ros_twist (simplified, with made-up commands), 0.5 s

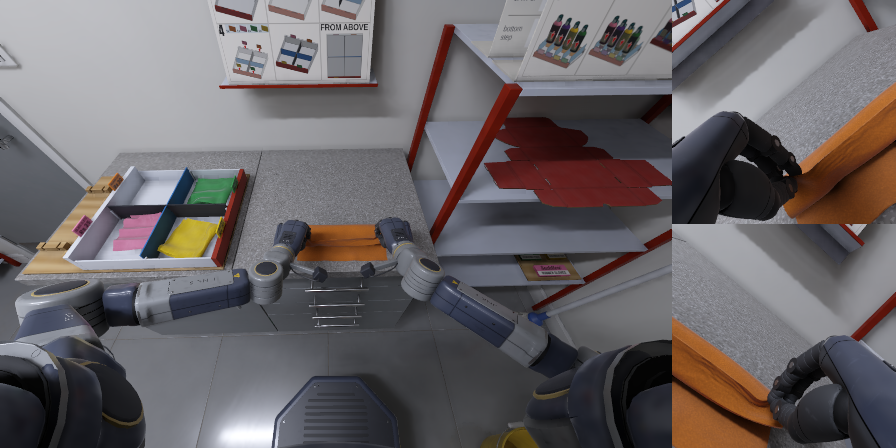R 520 -131 50, 46 7 -88, 88 12 47, 0, tips 17 47 122, 23 52 124, 7 54 124, -10 43 56, -22 42 51. L 513 92 48, 46 -8 -88, -87 15 -47, 0, tips 15 -45 123, 24 -54 126, 5 -47 123, -10 -43 56, -22 -42 51. Base. Head 0 52. Camera 109 0 638, 61 0 -79, 0 -100 0

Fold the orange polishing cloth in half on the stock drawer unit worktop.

right_twist: {linear: {x: -0.046, y: -0.003, z: -0.019}, angular: {x: 0.02, y: -0.19, z: 0.00}}
right_gripper: {position: 0.000}
right_thumb: {thumb_x: 0.000, thumb_y: 0.000, thumb_z: 0.000}
right_index: {index_x: 0.000, index_y: 0.000, index_z: 0.000}
right_middle: {middle_x: 0.000, middle_y: 0.000, middle_z: 0.000}
right_ring: {ring_x: 0.000, ring_y: 0.000, ring_z: 0.000}
right_little: {little_x: 0.000, little_y: 0.000, little_z: 0.000}
left_twist: {linear: {x: -0.046, y: 0.000, z: -0.025}, angular: {x: -0.04, y: -0.18, z: -0.01}}
left_gripper: {position: 0.000}
left_thumb: {thumb_x: 0.000, thumb_y: 0.000, thumb_z: 0.000}
left_index: {index_x: 0.000, index_y: 0.000, index_z: 0.000}
left_middle: {middle_x: 0.000, middle_y: 0.000, middle_z: 0.000}
left_ring: {ring_x: 0.000, ring_y: 0.000, ring_z: 0.000}
left_little: {little_x: 0.000, little_y: 0.000, little_z: 0.000}
cmd_vel: {linear: {x: 0.000, y: 0.000}, angular: {z: 0.000}}
head: {pan: 0.00, tilt: 0.00}
